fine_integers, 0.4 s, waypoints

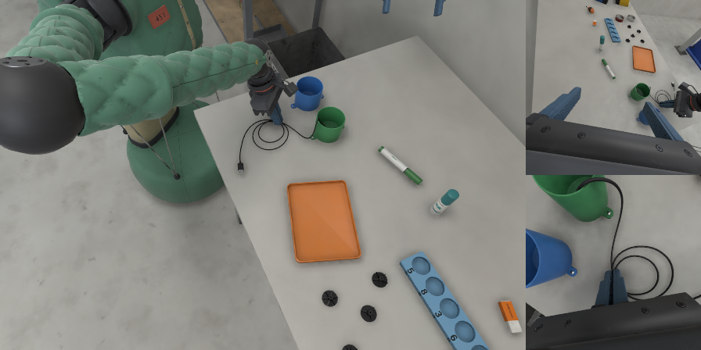R 574 -114 15, 32 4 -95, 14 -99 0, 3. L 784 135 271, 31 -66 -68, -89 -46 4, 110. Camera 830 -667 793, -23 43 -87, 88 48 0
57358,-11360,1457,-30707,-2133,-5057,273,78387,13495,27086,21753,-12958,9111,11000

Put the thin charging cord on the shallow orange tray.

60782,-10659,14892,-30904,-1569,-5134,0,78360,13481,27103,21754,-12965,9121,11000
